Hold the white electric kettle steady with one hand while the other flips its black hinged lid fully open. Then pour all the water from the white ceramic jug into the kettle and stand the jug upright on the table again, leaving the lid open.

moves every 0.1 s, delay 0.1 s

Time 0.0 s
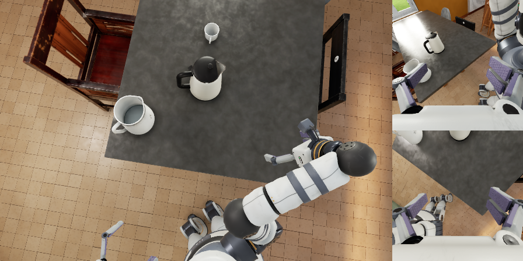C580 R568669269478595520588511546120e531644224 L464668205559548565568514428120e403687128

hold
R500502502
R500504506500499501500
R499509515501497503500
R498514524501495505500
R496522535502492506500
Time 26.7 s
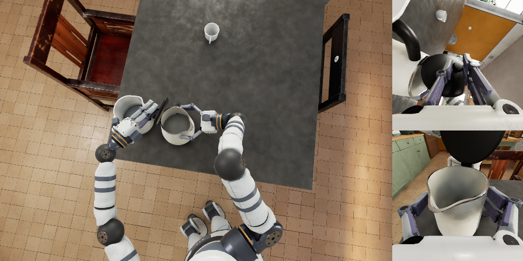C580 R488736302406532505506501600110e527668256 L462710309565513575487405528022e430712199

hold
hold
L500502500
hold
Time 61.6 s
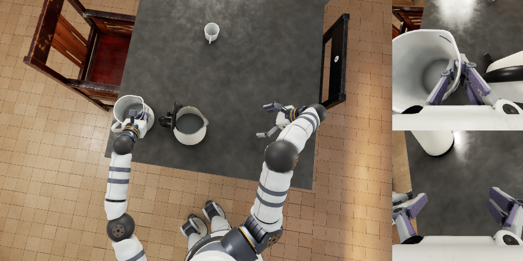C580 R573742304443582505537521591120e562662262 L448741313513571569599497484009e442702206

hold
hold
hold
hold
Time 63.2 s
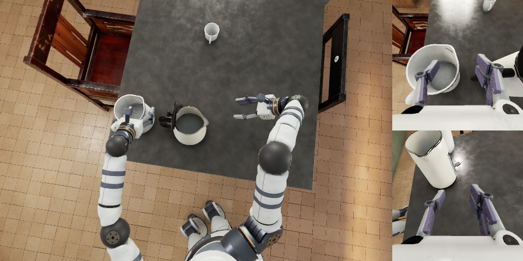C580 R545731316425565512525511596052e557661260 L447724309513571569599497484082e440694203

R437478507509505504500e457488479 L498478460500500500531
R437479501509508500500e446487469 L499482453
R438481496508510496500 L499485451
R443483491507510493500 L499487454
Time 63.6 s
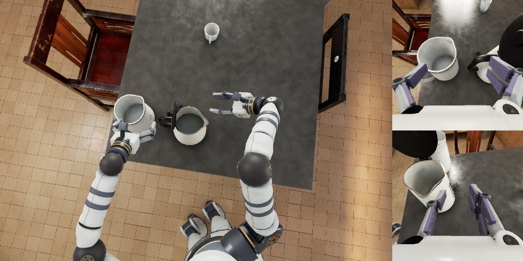C580 R520723319424560525532500595050e542656253 L447716293512571570599498485120e425685190

R453487489505510492500 L499489461
R467491491504508493500 L500493473
R479495494502506495500 L500496484
R490498497 L501499493
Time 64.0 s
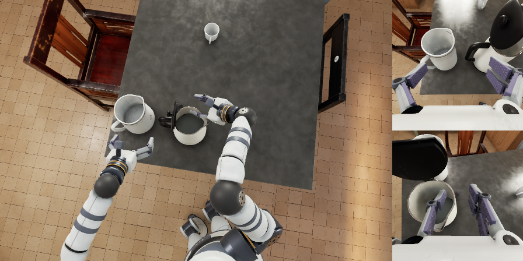C580 R503718315435565538543490590050e523653235 L446712280512571570599498485120e416680178

hold
R500500500
L500500500
hold
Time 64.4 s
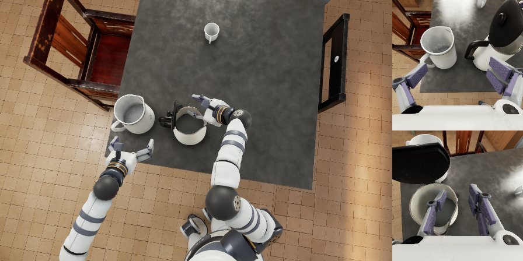C580 R501718314436566539544490589050e520653232 L446712279513571569599497485120e416680176

R500502500
R500505500
R500512501
R500519502
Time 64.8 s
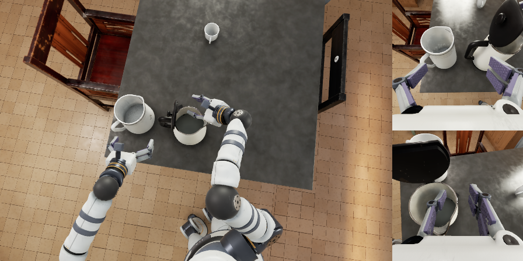C580 R501719314436566539544490589050e520654232 L446711279513571569599497485120e416680176

R499525503
R500528503
R500528503
R500528502
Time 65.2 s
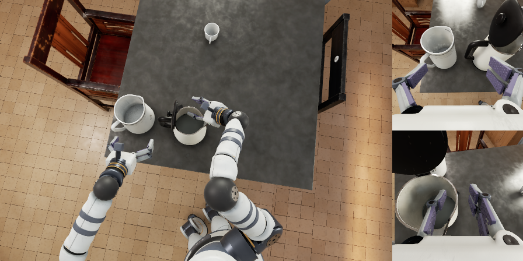C580 R501729316436566539544490589050e520657237 L446712279513571569599497485120e416680176

R500523502
R500516502
R500509501
hold
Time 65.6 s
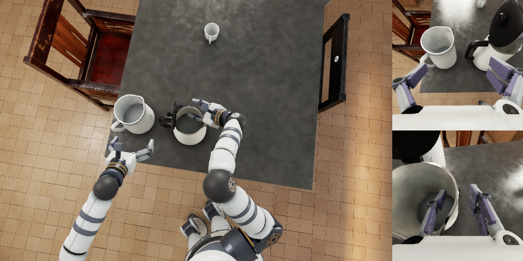C580 R501737316436566539544490589050e519661242 L446711279513571569599497485120e416680176

hold
R501503500501500499460
R501503500501500500460
R501502500501500500460
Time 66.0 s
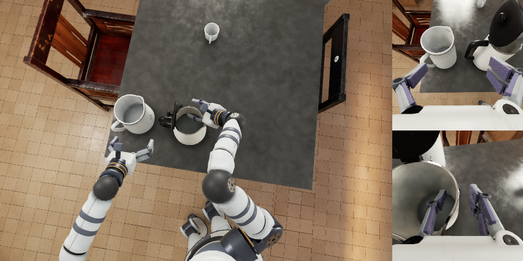C580 R501737316437567539544490589050e518661241 L446712278513571569599497485120e416680176

hold
hold
R501502501501500501460
R501501502500500501476
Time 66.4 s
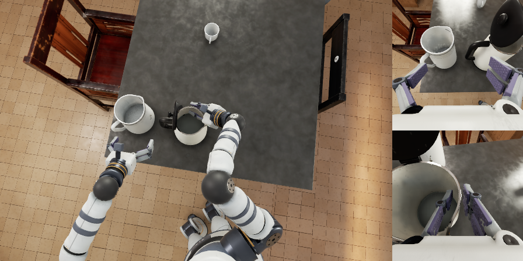C580 R501738316437567540545489589011e518661241 L446712278513571569599497485120e416680176

R501501501500500501500
R501500501
hold
R501499503
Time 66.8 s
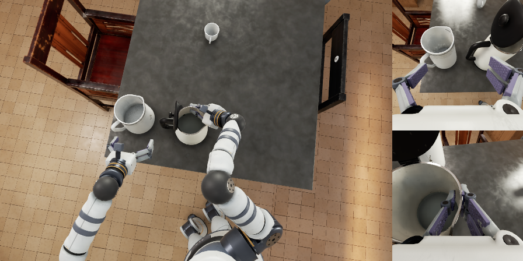C580 R501738316437567540544488589009e518661241 L446711278513571569599497485120e416680176

R502497504
R503496508
R505495512
R508494518500501502500
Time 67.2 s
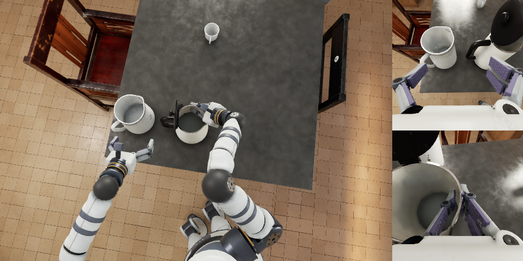C580 R502738318438567540544488589009e518661242 L446712279513571569599497485120e415680176

R510494523
R512496527
R513495528500501502500
R514496529500502502500
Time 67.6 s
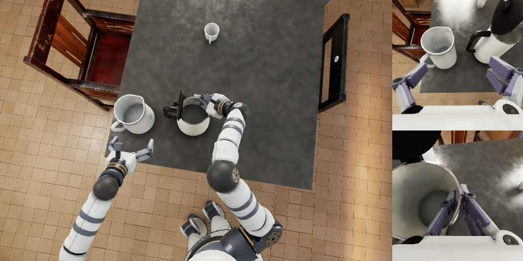C580 R506737327438567540545489589008e522663248 L446711279513571569599497485120e416680176

R514496529500502502500
R513498529
R513497529500502502500
R513498529500502502500
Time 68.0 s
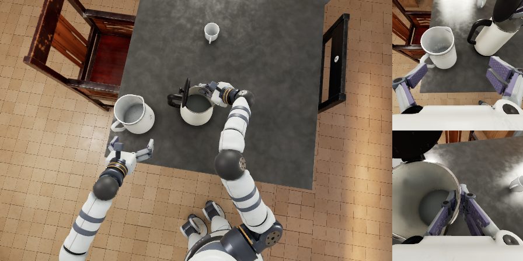C580 R511736339439568541546489588008e527668256 L446711279513571569599497485120e416680176

R512497528
R513498529500502503500
R513497529
R512498528
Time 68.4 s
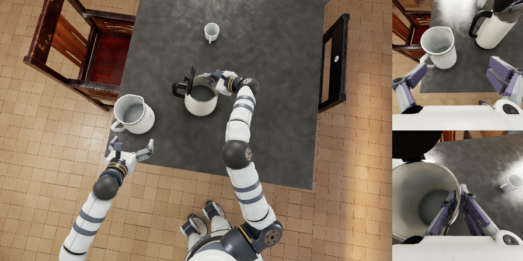C580 R516736351440568542549489587008e533674264 L446711279513571569599497485120e416680176

R512498527501501502500
R511499523
R508499519501501503500
R505500512501501503500
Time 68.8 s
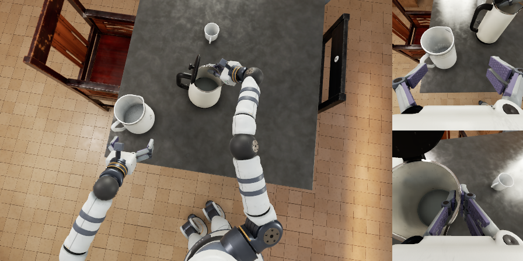C580 R520737361441568543549489586008e540683271 L446711279513571569599497485120e416680176

R503501507
R501503504
R501504503
hold
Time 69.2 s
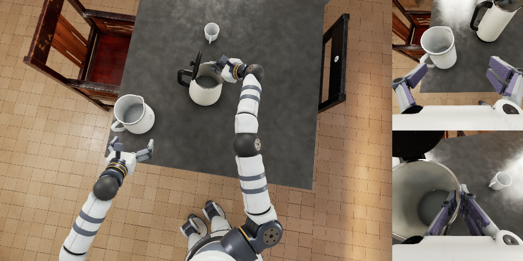C580 R521737363441568543551490586007e544687273 L446711278513571569599497485120e416680176

hold
hold
hold
hold
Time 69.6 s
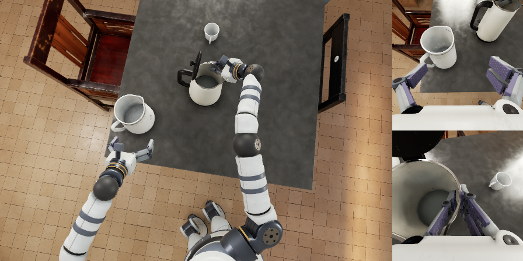C580 R521737363441568543551489586007e544687273 L446712278513571569599497485120e416680176

R500503502501500502500
R500503502501500501500
R499502501501500500500
R499501501500500499500
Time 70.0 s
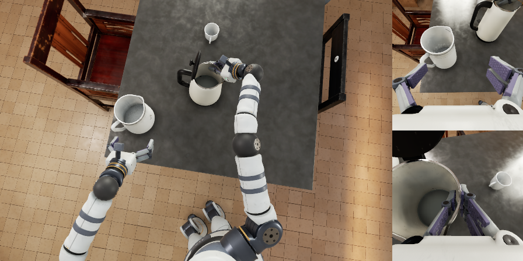C580 R521737364442569543551489585007e543687273 L446712279513571569599497485120e416680176

R499501500500500499500
R499501500499499499540
R499500499499500500540
R500500499499500501540
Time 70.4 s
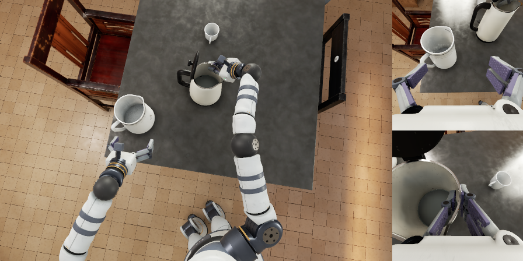C580 R520737364444571543550488586007e542688273 L446711279513571569599497485120e416680176

R499500499499500501540
R500501500499500501530
R500501500500500500500
R500500500
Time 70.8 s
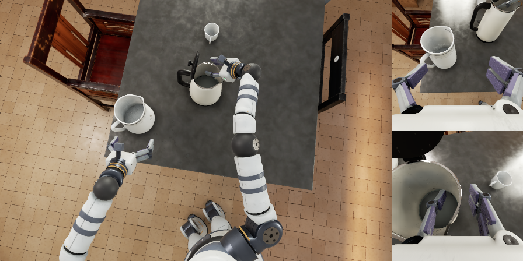C580 R520737364444571543551489585050e543688273 L446712279513571569599497485120e416680176

R500495499
R500490499
R501480499
R502472499500500500509
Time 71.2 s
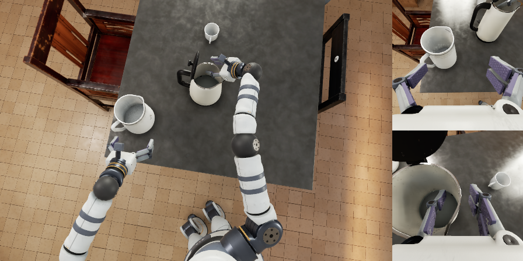C580 R520735363444571543551489585051e542687272 L446711279513571569599497485120e416680176

R503464498
R505462495500499500536
R510464490
R517469484500500500540
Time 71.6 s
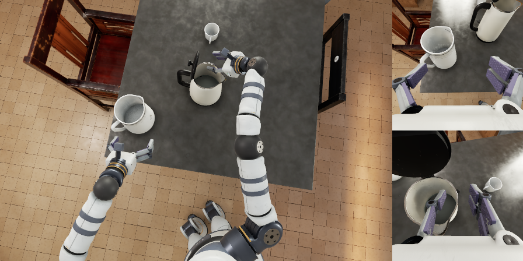C580 R522721362444571543550488586051e544681271 L446712279513571569599497485120e416680176

R525475475500500500540
R532480467499500500540
R534485465499500500527
R531488467
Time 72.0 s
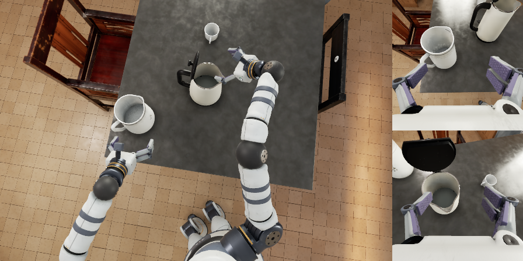C580 R532711352444570543551488585115e543669264 L446712279513571569599497485120e416680176

R523492476
R515495484
R507499493
hold
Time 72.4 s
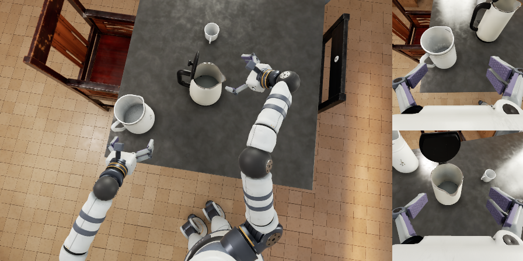C580 R540708343444570543551488585120e543661258 L446712279513571569599497485120e416680176

hold
R500500500
hold
hold
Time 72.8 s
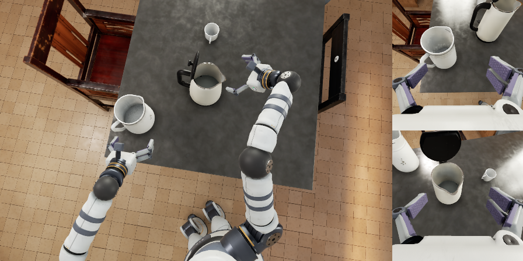C580 R540708343444571543551489586120e544661258 L446712279513571569599497485120e416680176

hold
hold
hold
hold
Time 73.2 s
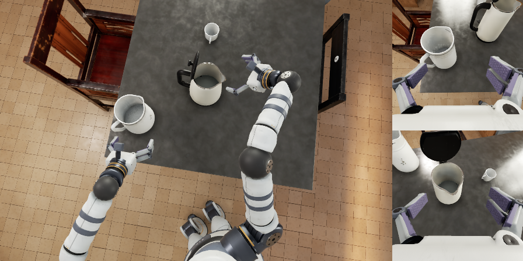C580 R540708343444571543551489586120e544661258 L446711279513571569599497485120e416680176

hold
hold
hold
hold
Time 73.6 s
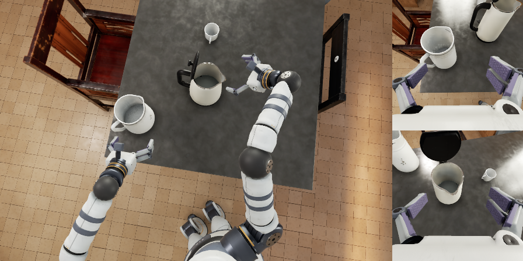C580 R541708343444571543551489586120e544661258 L446712279513571569599497485120e416680176

hold
hold
hold
hold
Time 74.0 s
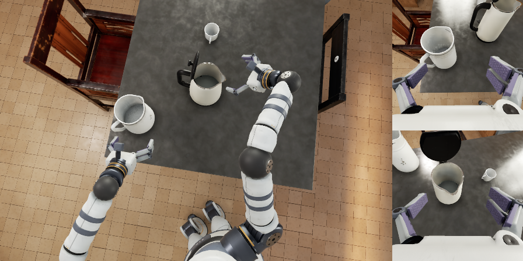C580 R540708343444571543551489586120e544661258 L446712279513571569599497485120e416680176

done
